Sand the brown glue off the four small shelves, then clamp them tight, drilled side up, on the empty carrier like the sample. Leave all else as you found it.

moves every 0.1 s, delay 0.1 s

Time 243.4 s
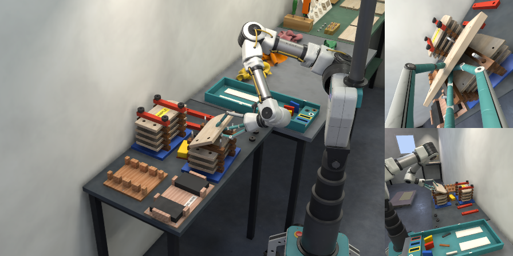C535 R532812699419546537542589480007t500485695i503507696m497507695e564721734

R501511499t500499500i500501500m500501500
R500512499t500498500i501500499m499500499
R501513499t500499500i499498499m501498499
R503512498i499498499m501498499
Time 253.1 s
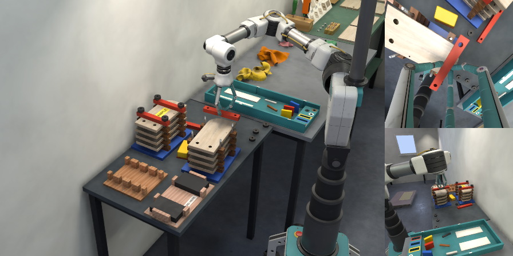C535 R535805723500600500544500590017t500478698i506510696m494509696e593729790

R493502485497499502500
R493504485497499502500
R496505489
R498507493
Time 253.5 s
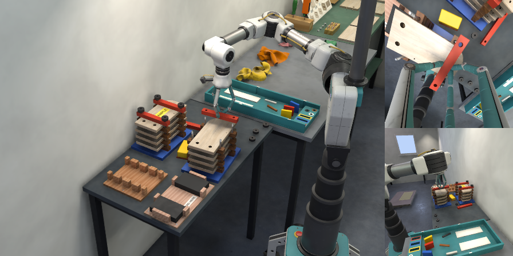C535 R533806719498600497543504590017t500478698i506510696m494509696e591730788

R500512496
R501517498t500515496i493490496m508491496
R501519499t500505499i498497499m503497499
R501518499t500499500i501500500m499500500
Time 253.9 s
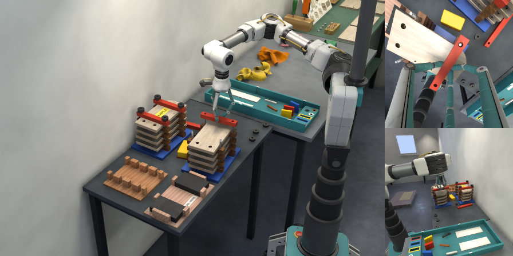C535 R532811718498600496543504590017t500478698i506510696m494510696e591733788

R501512499t500499500i501501500m499501500
R501506499t500499500i502501500m498501500
Rt500498500i502501500m498501500
Rt500494500i508503501m491503501
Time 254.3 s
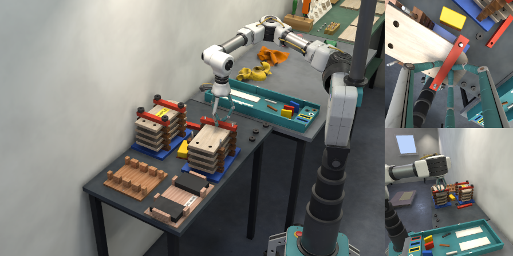C535 R532815718498600496543504590022t500476699i508511696m492511696e590734788

Rt500493500i514504502m487504502
Ri513503503m487503503
Rt500500501i509501502m491501502
R501497498500502500500i505500501m495500501
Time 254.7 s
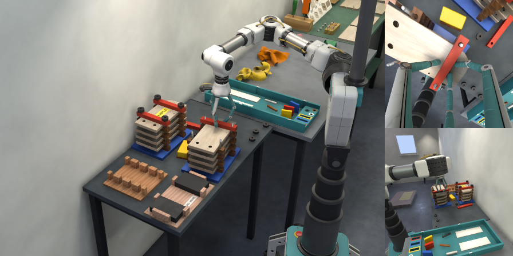C535 R532815718498600496543504590043t500468699i521515699m479515699e590734788

R501487498500512500500
R501475499500524500500t500501500e503485499
R500463500500537499500
R500458502500546498500
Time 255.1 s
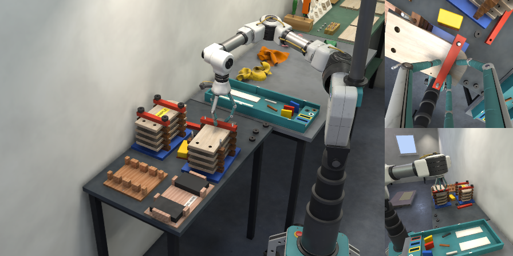C535 R532811718497600496558504581045t500470700i525515699m476515699e591730788

R495462509501553498500
R491474517501556498500
R485491528501557498500
R481505537501557498500t500502500i499499501m501499501e507501507
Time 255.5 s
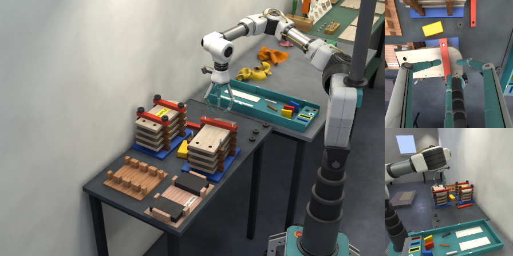C535 R530799722498600498595502532045t500470700i525515699m475515699e593725788

R478514544500557498500t500506499i495497499m506496499e506504507
R476518546499557498500t500502500i499499500m501499500
R476519547498557497500
R476520547496557497500
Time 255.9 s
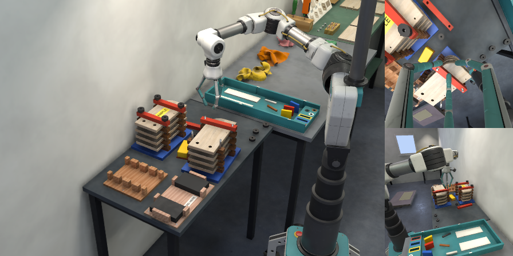C535 R522804737500600498593499464038t500474699i522513699m478513699e594727790

R477520548495556497500t500499500
R478519548493556498500
R478519548493556498500
R478519547493556498500e505515506
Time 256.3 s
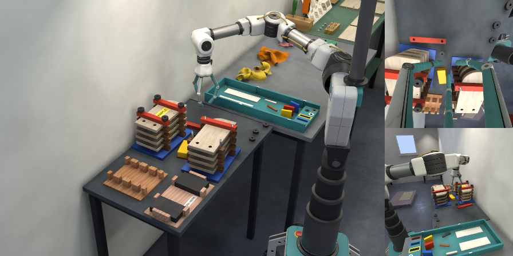C535 R513811754501600490549491413041t500473699i523513699m477513699e596733793

R478520546493555498500
R479522543493553498500
R482529535494545498500
R484537525496536499500
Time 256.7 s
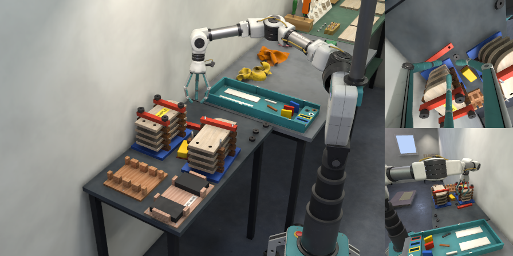C535 R505819769495598482486482403041t500473699i523513699m477513699e597739794

R487546510498523499500
R491553499499513500500
R494552493
R496545491
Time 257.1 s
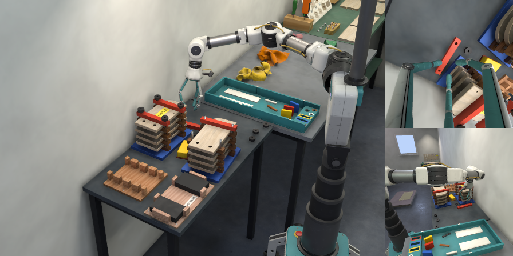C535 R500836773492598481460479411041t500473699i523513699m477513699e594748792

R498528493
hold
hold
hold
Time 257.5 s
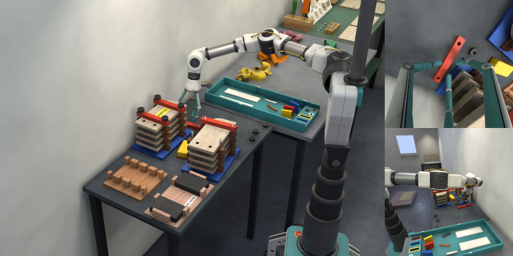C535 R499845771492598481460479411041t500473699i523513699m477513699e592752791

hold
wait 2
R501504498
R500510496
R499517495
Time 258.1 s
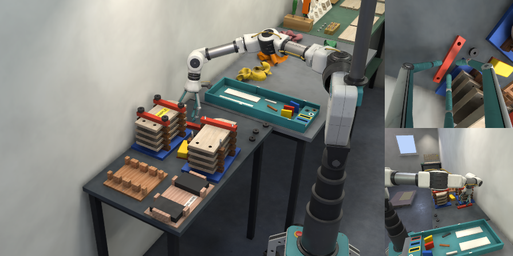C535 R499846771491598481460479411041t500473699i523513699m477513699e592753791

R498520494t500503500i498499500m502499500
R499518495t500508500i493496500m507496500
R500513496t500512500i490494500m510494500
R500507497t500506500i495497500m505497500
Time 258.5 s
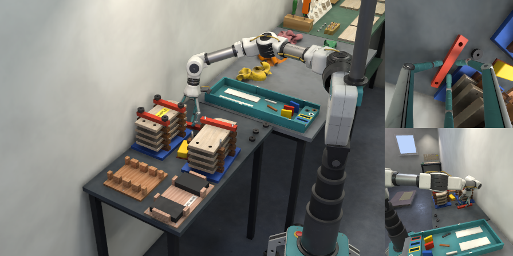C535 R498853770492598481460479411033t500477700i519512699m481512699e591756789

Rt500506497i494495497m506495497
R501501498t500513494i486490493m514490493
R501496499t500519493i480486491m520486491
R503483501i482487492
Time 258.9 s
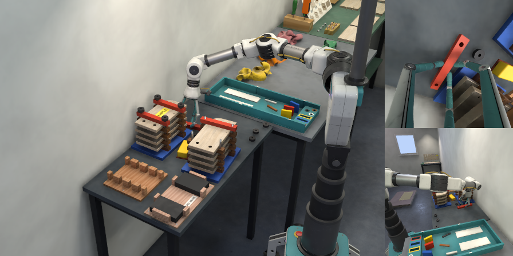C535 R498854769491598481460479411024t500479698i513511697m487511697e590756789

R504468504t500519494i485487493m515487493
R506450508i489488495m511487494
R507438511i490487495e510470511
R507431512e512468510
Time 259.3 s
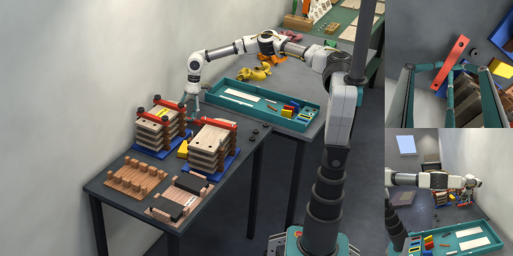C535 R499843772491598481460479411018t500479698i507510696m493510696e594749792

R507429512e509468507
R507429510i491487495m509486495
R508431508500498500500
R509441498502490500500
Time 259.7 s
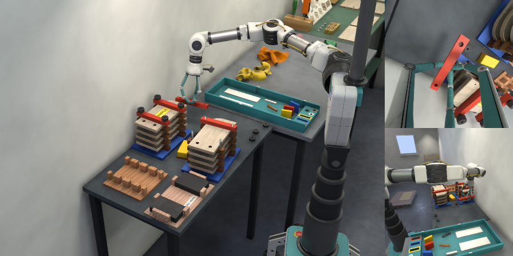C535 R501819776491598481460479411018t500479698i507510696m493510696e598737795

R509452486503480500500
R509467469505466501500i491486495
R510480454506456502500
R511489444508448502500
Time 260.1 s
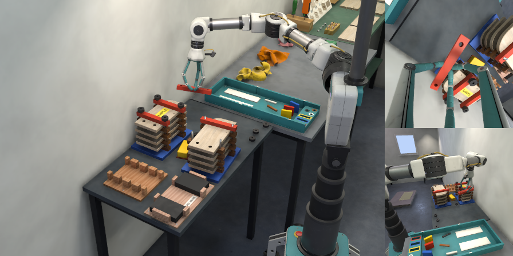C535 R504804771495598483486482403018t500478698i507510696m493510696e597731793

R512492439508445502500t500520494i492485495m508485495
R512493438508443503500e483488483
R512494438508443503500
R513495438507443502500
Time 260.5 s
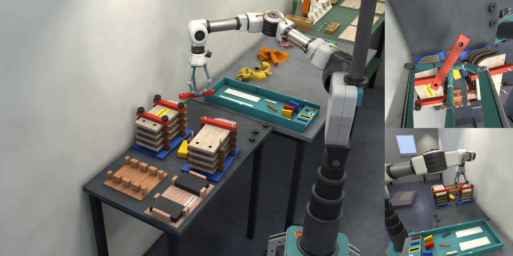C535 R509801751500600491550492414018t500478699i508509696m493509696e592727788

R513494438506443502500
R513495437504442502500
R514494436503440502500i493485495m507484495
R514495437501440501500
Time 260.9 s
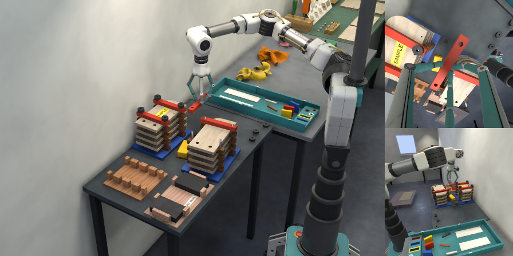C535 R513800730501600499594499466016t500478699i506509696m494509696e585725781

R513495438500441501500
R513495440500443500500i496485496m504485496e481500476
R513496442500443500500e482498475
R511501448500445500500
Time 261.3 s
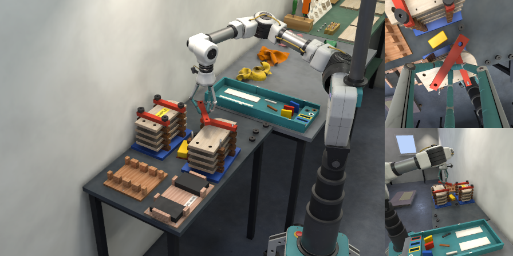C535 R518799709500600500594500535016t500477699i506508695m494508696e579724772

R510508456499447500500
R507516470499454500500
R504518483499463500500t500522493i497485497m503484497
R502514492500477500500
